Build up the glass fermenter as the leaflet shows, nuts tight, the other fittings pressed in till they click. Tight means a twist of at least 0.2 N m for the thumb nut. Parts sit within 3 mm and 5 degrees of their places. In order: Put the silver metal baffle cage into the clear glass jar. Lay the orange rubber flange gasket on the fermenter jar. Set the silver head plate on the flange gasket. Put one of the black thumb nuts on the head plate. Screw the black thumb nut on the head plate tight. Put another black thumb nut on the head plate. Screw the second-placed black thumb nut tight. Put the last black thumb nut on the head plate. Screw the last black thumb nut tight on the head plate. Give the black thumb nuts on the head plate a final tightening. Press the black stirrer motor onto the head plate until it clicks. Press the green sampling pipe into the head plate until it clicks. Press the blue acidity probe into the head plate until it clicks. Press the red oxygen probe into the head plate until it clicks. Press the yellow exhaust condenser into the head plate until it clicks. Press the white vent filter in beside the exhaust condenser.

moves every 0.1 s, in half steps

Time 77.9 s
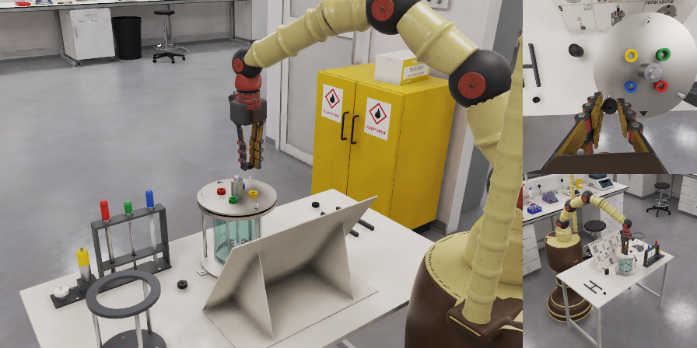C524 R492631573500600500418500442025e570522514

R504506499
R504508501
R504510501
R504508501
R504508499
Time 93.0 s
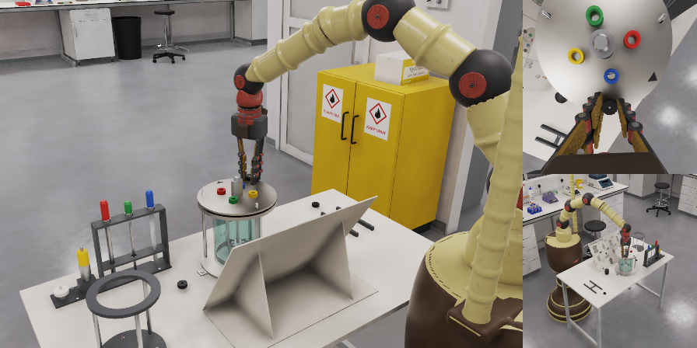C524 R492642574499600501408498539024e568526515

R504496499500496500510
R504496499500494500509
R504496499500486500500
R504496499500474500500
R502496500500450500500
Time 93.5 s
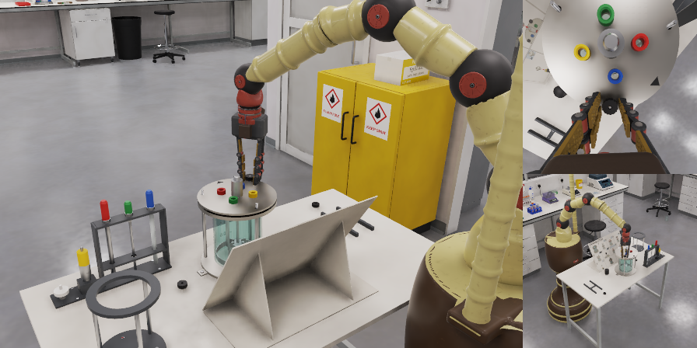C524 R493641574499600501403499525033e568526515

R502496500500428500500
R502498498500416500500
R504498497500414500500
R504498497500414500500
R504498499500420500500
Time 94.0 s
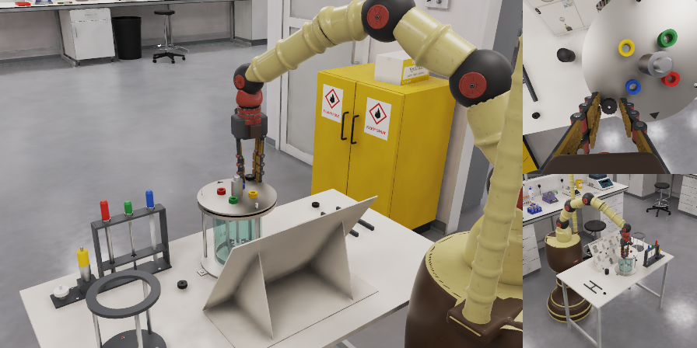C524 R492641574499600501409500458033e568526515

R504498499500450500500
hold
R504498497498496500500
hold
R504498499500500500500
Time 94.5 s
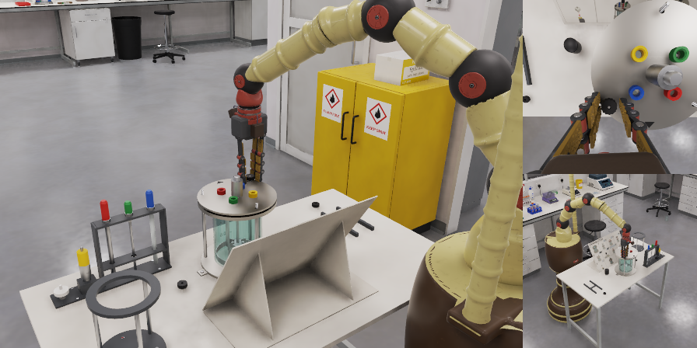C524 R492641574499600500421499438033e568526515

R504498499500502500490
R504498499500504500490
R504498499500506500490
R502498500500508502500
R502498500500514500500
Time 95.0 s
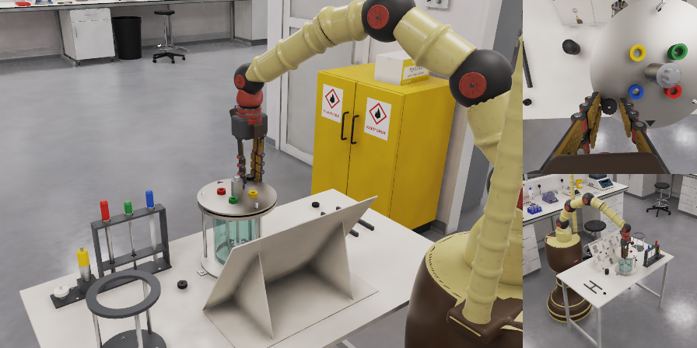C524 R492641574499600501419499441032e568526515

R502498500500534500500
R502498500500558500474
R502498500500586500500
R502498500500600500500
R504496499500496500500
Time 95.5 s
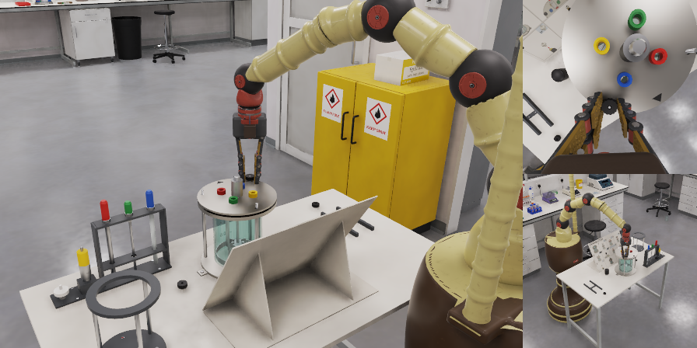C524 R492641574499600500400499498025e568526516

hold
hold
hold
hold
R504496499500498500510
R502496500500494500509
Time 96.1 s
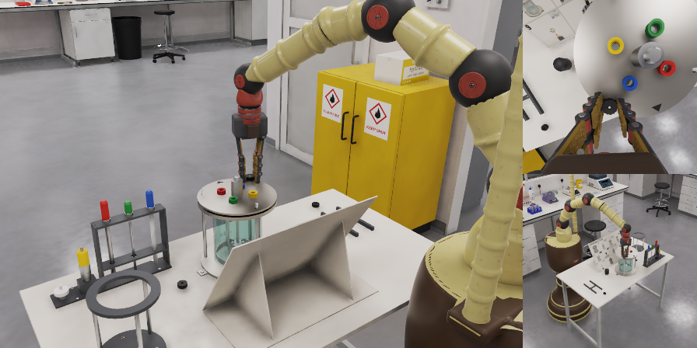C524 R492641574499600500403499474024e568526516

R502496500500486500500
R502496500500474500500
R504496499500452500500
R504498499500440502500
R504498497500458502500
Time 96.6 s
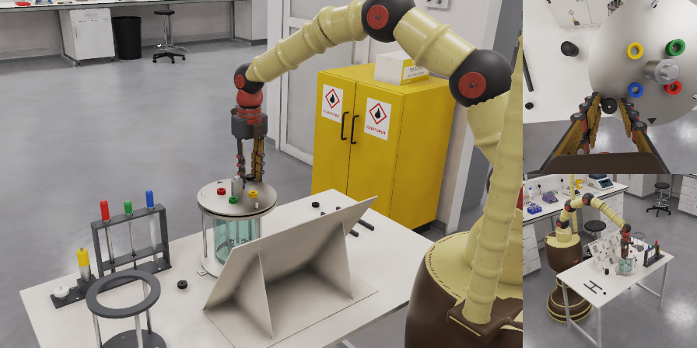C524 R492641574498600500418499442033e568526516

R504498497500484500500
hold
R502498500500500500500
R502498502500500500490
R502498500500502500490
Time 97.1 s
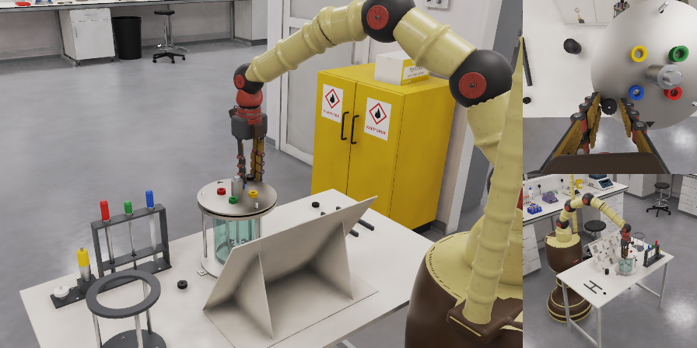C524 R492641574499600500420499439033e568526516

R502498500500506500467
R504498499500508502500
R504498501500514500500
R502498500500534500500
R502498498500554500500
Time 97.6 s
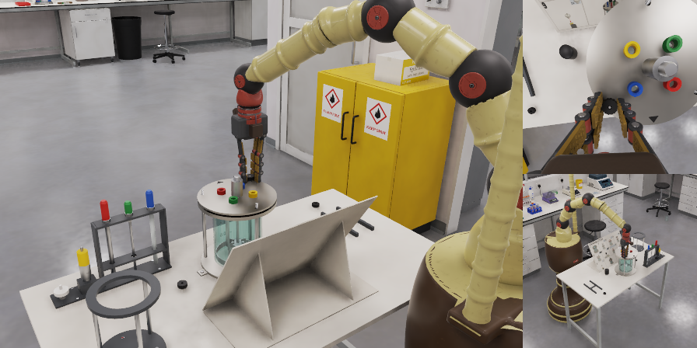C524 R492641574499600500411499455024e568527516

R502498500500556500500
R502498500500546500500
R502498500500540500500
R502498500500538500500
R504496499500496500500
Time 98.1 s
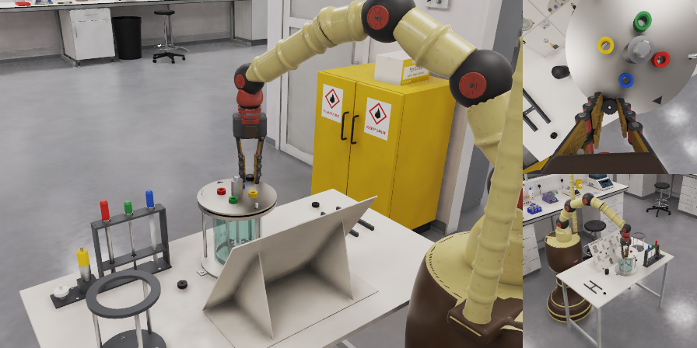C524 R492641574499600500400499490024e568526516

R504496499500482500500
hold
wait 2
R502496500500498500510
R502496500500494500509
R502496500500486500500
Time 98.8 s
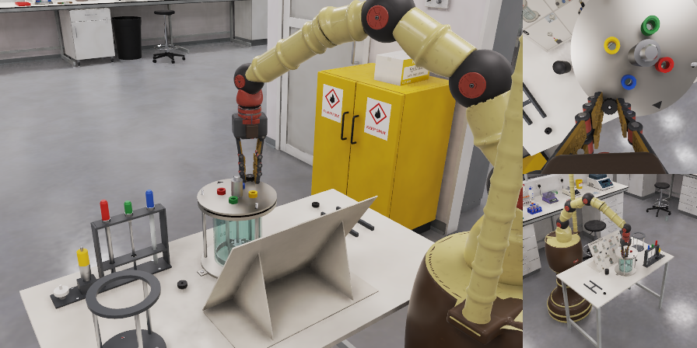C524 R492641574499600500402499479024e568526516

R502496500500472500500
R504496499500444502500
R504498499500426502500
R504498499500446500500
hold
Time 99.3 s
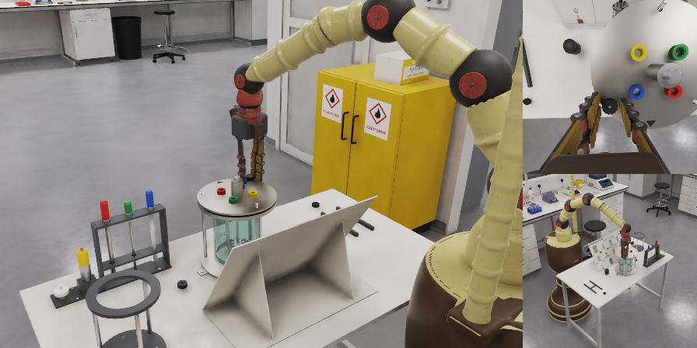C524 R492641574499600500420499440033e568526516

hold
hold
R504498499500502502467
R504498499500506502500
R504498499500508500500
R504498497500514500500
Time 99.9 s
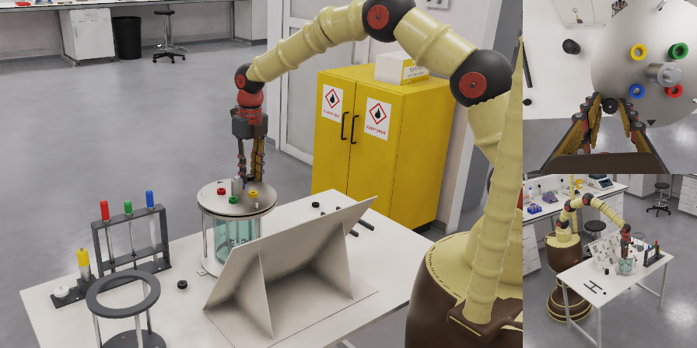C524 R493641574499600500419499442028e568526516

R502498498500534500500
R502498500500558500500
R504498499500586500500
R504498499500600500500
R504498499500582500500
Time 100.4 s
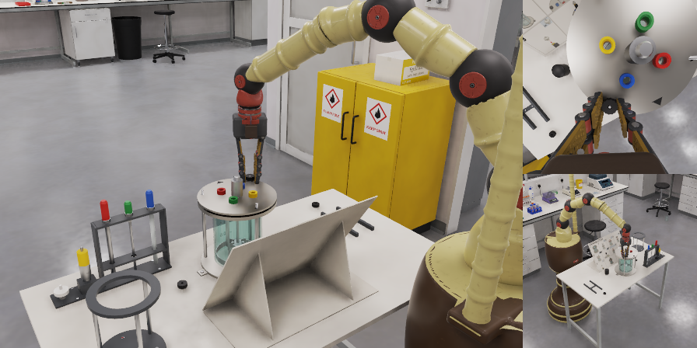C524 R492642574499600501400499497024e568526515

R504496499500484500500
hold
hold
hold
hold
R504496499500496500510
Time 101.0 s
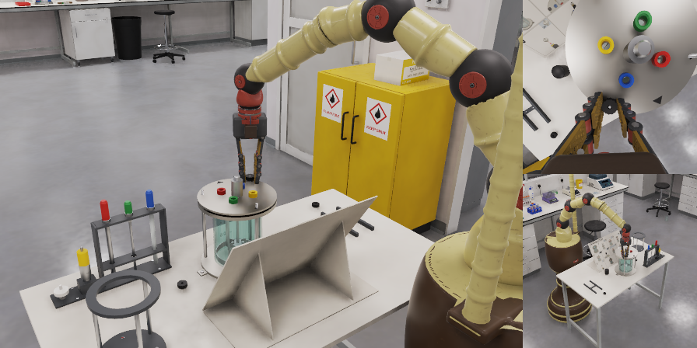C524 R492642574499600501401499490024e568526515

R504496499500494500509
R504496499500486500500
R504496499500472500500
R504496499500436500500
R502498498500410500500
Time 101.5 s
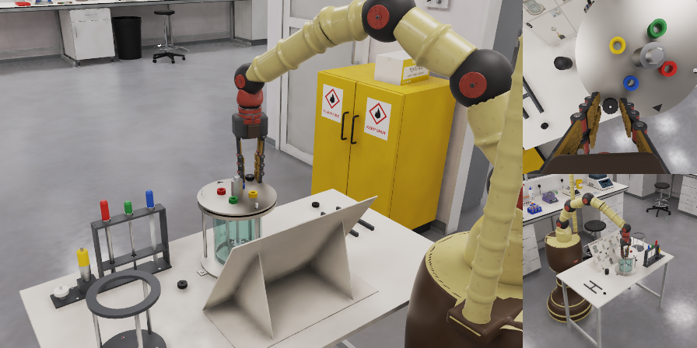C524 R493641574499600501406499465033e568526515

R502498498500434502500
R502498498500474500500
R504498499500496500500
hold
R504498499500502500467
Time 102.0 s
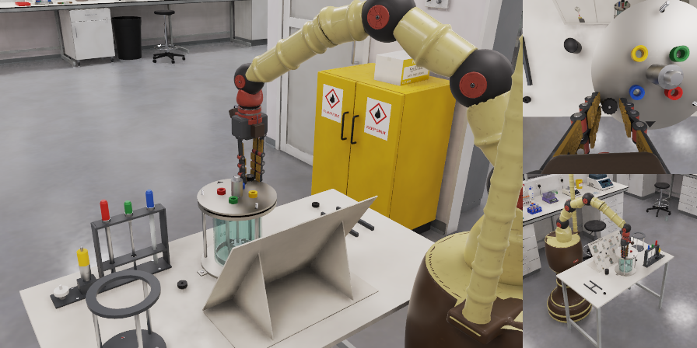C524 R492641574499600501421500439033e568526515

R504498499500502500500
R502498500500504500500
R504498499500508500500
R504498499500514500500
R504498499500534500500
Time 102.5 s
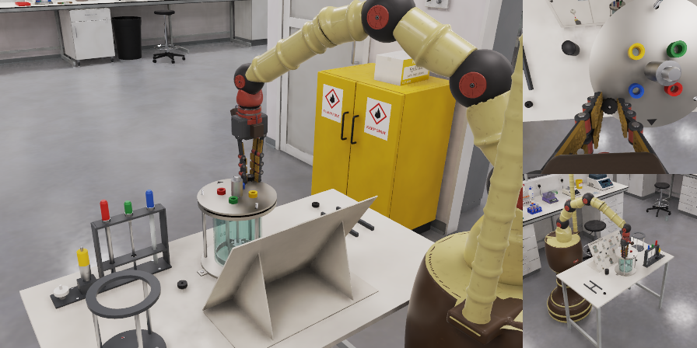C524 R492641574499600501416499446024e568526516

R504498499500558500500
R504498499500586500500
R504498499500606500500
R504498499500614500500
R504496499500472500500
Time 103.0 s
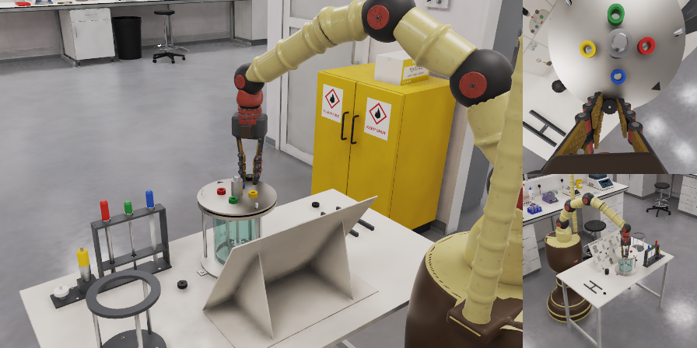C524 R492642574499600501402498522024e568526515

hold
hold
hold
hold
R504496499500498500510
R504496499500494500509
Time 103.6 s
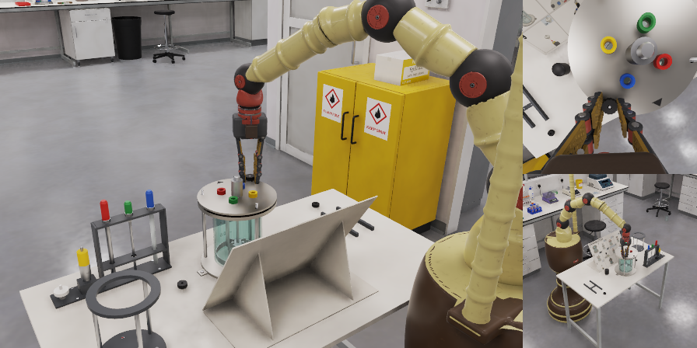C524 R492641574499600501401499485024e568526515

R504496499500486500500
R504496499500472500500
R504496499500440500500
R504496499500418500500
R502498500500440502500
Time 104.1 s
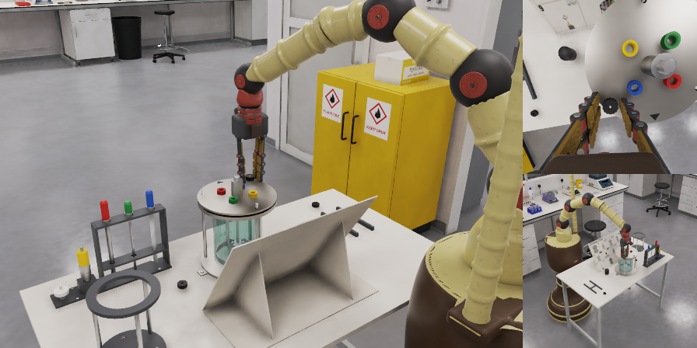C524 R493641574499600501415500448034e568526515

hold
R502498498500496500500
hold
hold
hold
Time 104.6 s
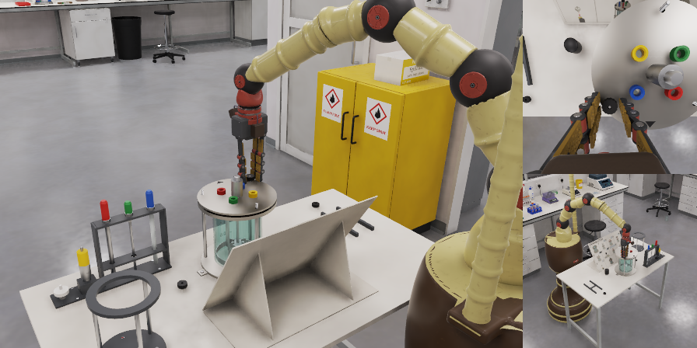C524 R492641574499600501421500439033e568526515

R504498499500504500490
R504498499500506500490
R504498499500508500470
R504498499500514502500
R504498499500534502500
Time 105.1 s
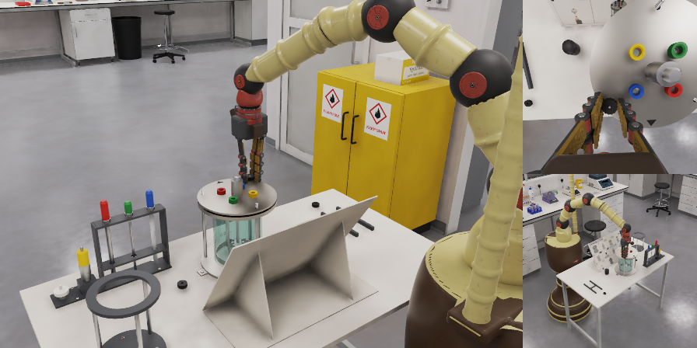C524 R492641574499600501417499444024e568526515

R504498499500558500500
R504498499498586500500
R504498499500600500500
R504498499500582500500
R504498499498556500500
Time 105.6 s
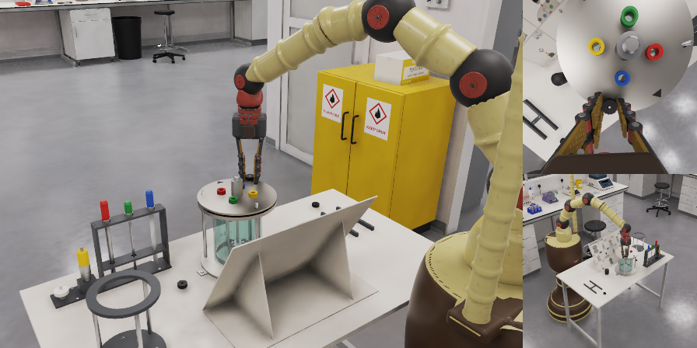C524 R492642574499600501401499510024e568526515

R504498499498542500500
R504496499500492500500
hold
hold
hold
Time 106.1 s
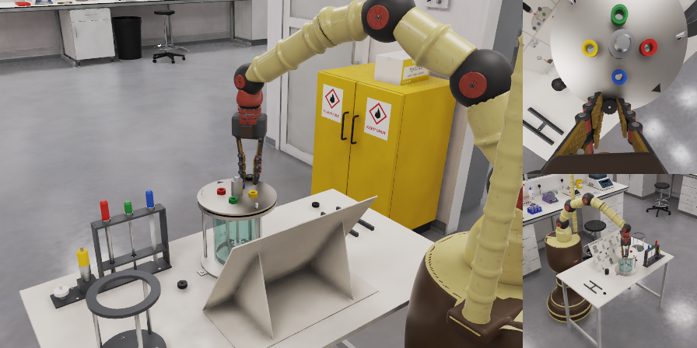C524 R492642574499600501401498515024e568526515

hold
R504496499500496500510
R504496499500492500509
R504496499500486500500
R504496499500474500500
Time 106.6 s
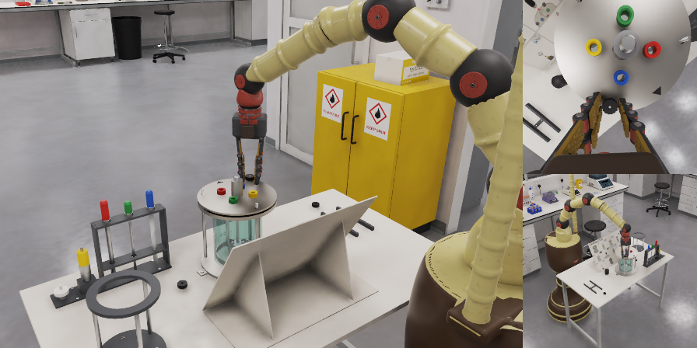C524 R493641574499600501400499507032e568526515

R502496500500446500500
R502498500500422500500
R502498500500410500500
R504498497500414500500
R504498497500444502500
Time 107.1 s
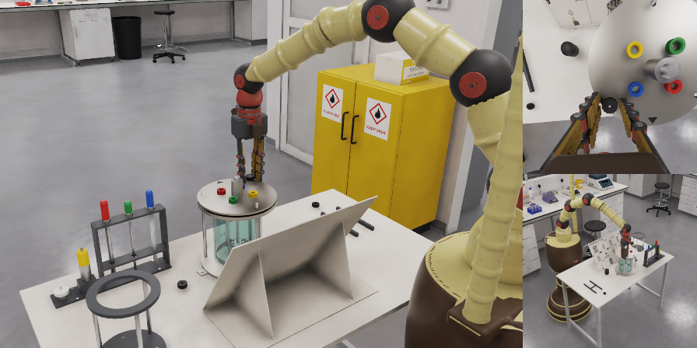C524 R492641574499600501418500442033e568526515

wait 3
R504498499500500500500
hold
hold
R504498499500502500467
R504498499500506500500
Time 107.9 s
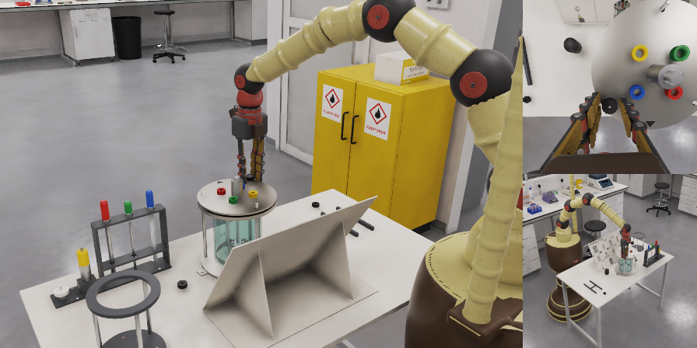C524 R492641574499600501420500440033e568526515

R502498500500508500500
R502498500500514500500
R502498500500534500500
R504498499500558500500
R504498499500586500500
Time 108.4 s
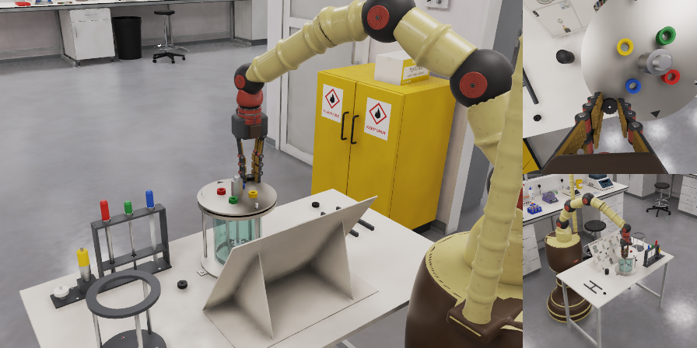C524 R492642574499600501405499468024e568526515

R504498499500600500500
R504498499500582500500
R504496499500462500500
hold
hold
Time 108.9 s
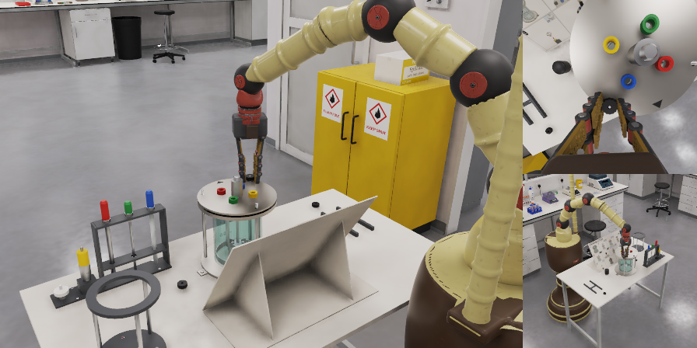C524 R492641574499600501402499480024e568526515

hold
hold
R504496499500496500510
R504496499500494500509
R504496499500486500500
R504496499500472500500
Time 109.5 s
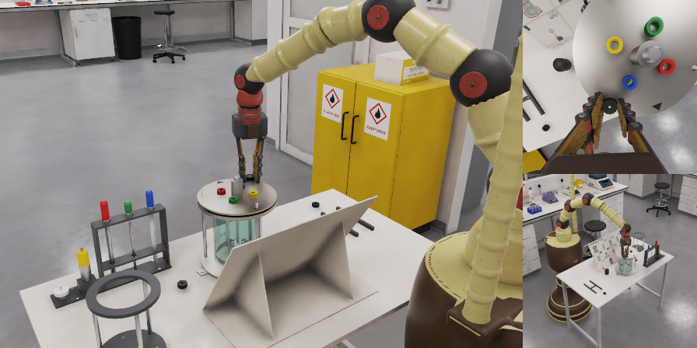C524 R492641574499600501403499477024e568526515

R504492499500448500500
R502488500500430500500
R502488500500450500500
R502492498500480500500
hold
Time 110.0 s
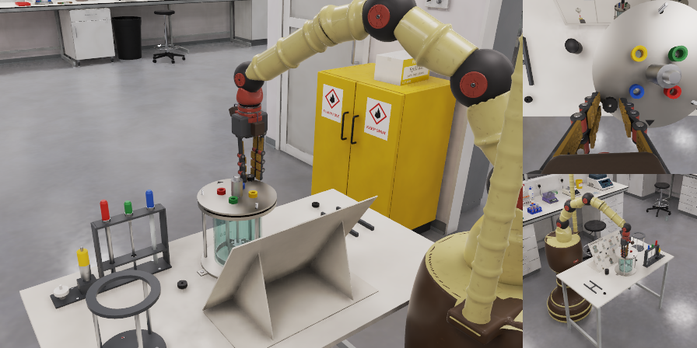C524 R493640574499600501421500439033e568526515

hold
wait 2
R504496499500502502467
R504496499500506502500
R504498499500508500500
R504498499500514500500
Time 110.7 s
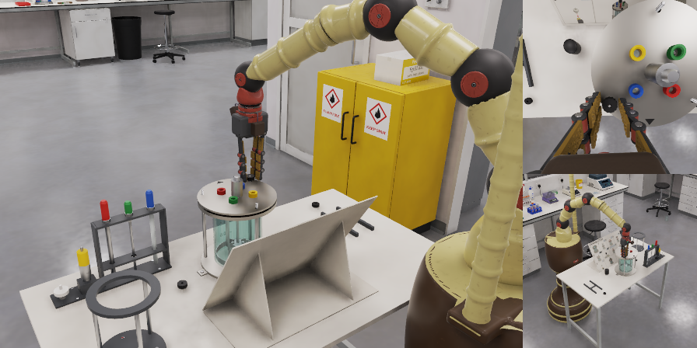C524 R493640574499600501419499442028e569526515

R502498500500534500500
R502498500500558500500
R504498499500584500500
R504498499500604500500
R504498499500614500500
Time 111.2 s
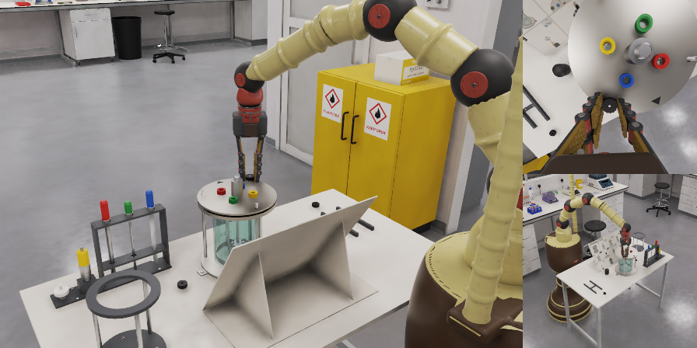C524 R492640574499600501400499498024e569526515

R504498499500614500500
R504496499500614500500
R504496499500614500500
R504496499498616500500
R504496499498616500500
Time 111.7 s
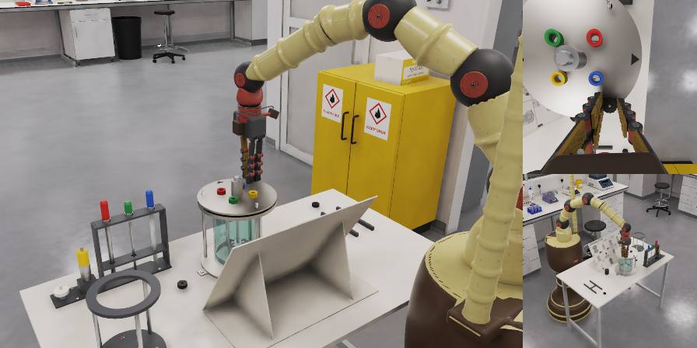C524 R492640574498600501448498586024e569526515

R504496499500614500500
R504496499500614500500
R504496499500614500500
R504496499498614500500
R504496497498616500500
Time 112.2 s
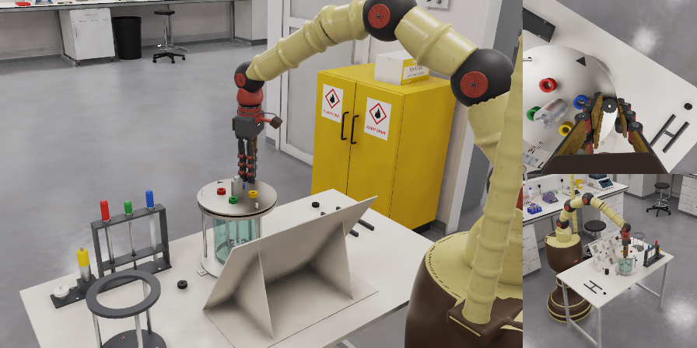C524 R492640574498600501548500588024e569526515

R504496497498616500500
R504496497498614500500
R504496497498614500500
R502496498498616500500
R502496498500616500500
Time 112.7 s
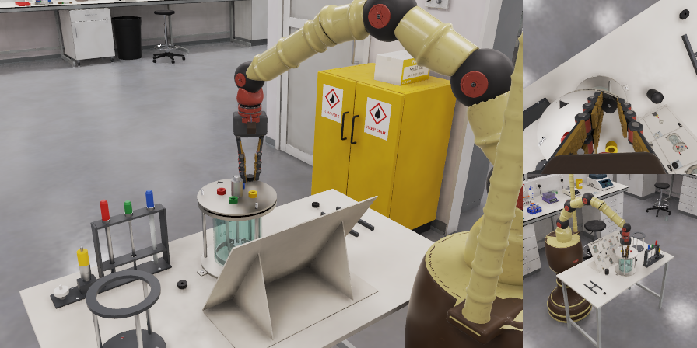C524 R493640574499600501600501502024e569526515

R502496498500614500500
R502496500500614500500
R502496500500614500500
R502496500500616500500
R502496500500616500500
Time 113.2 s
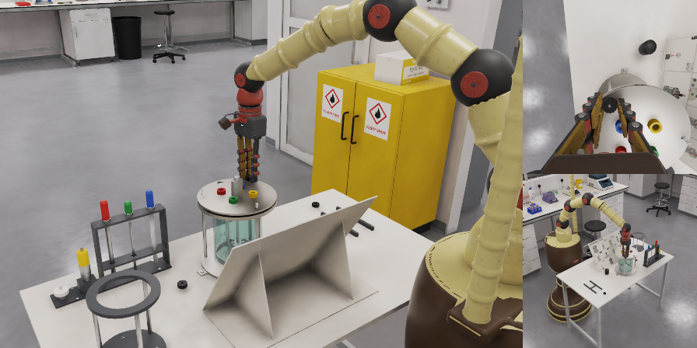C524 R493640574499600501551502414024e569526515

R502496500500614500500
R502496500500614500500
R502496500500608500500
R502496500500568500500
R502496500500526500500
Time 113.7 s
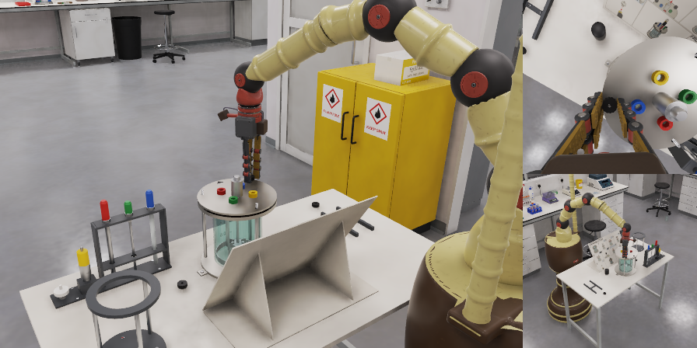C524 R493640574499600501463500407024e568526515

hold
hold
R502496500500496502510
R502496500500494502509
R502496500500486500500
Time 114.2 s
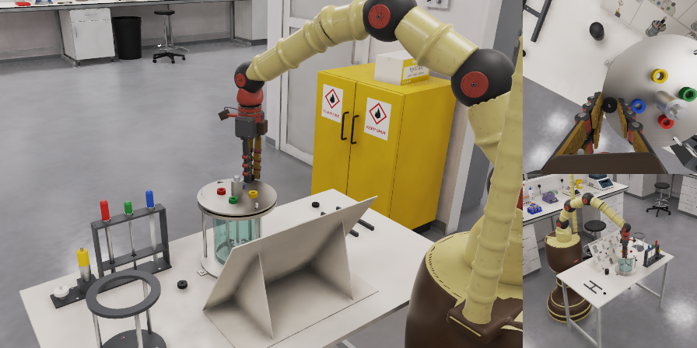C524 R493640574499600501463500407024e569526515

R502496500500470500500
R504496499500436500500
R506496499500402502500
R506496499500384500500
R504496499500382500500
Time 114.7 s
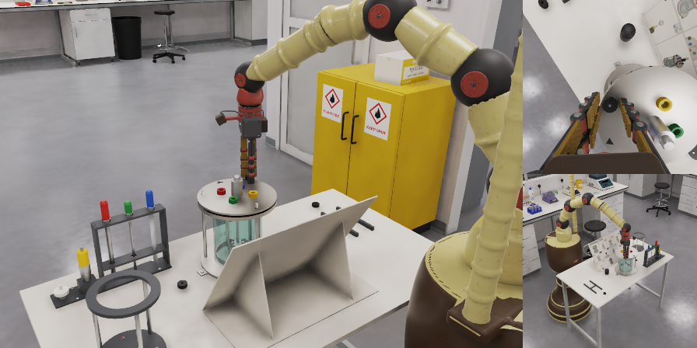C524 R492640574498600501517501401033e569526515

R502496500500382500500
R502496500500382500500
R504496499500380500500
R504496499500380500500
R504496499500382500500
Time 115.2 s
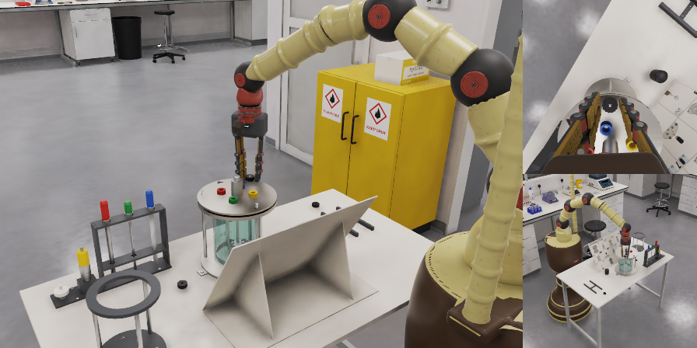C524 R492640574499600501595502469033e569526515

R504496499500382500500
R502496500500382500500
R502496500500382500500
R504496499500382500500
R504498499500380500500
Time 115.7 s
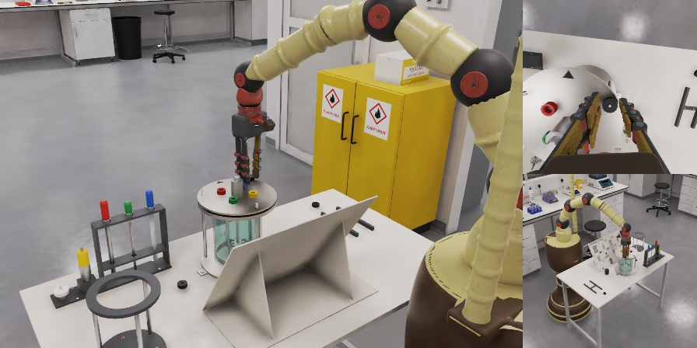C524 R492640574499600501564500577033e569526515

R504498499500380500500
R502496500500382500500
R502496500500382500500
R504496497500382502500
R504496497500382502500
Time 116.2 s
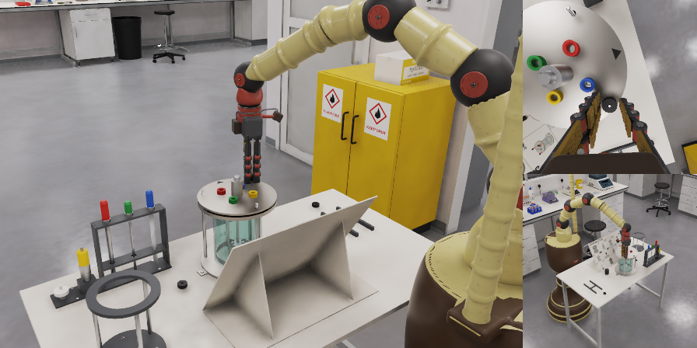C524 R492641574499600501462499592033e569526515

R504496499500382500500
R502496500500380500500
R502496500500380500500
R502496500500382502500
R504496499500382502500
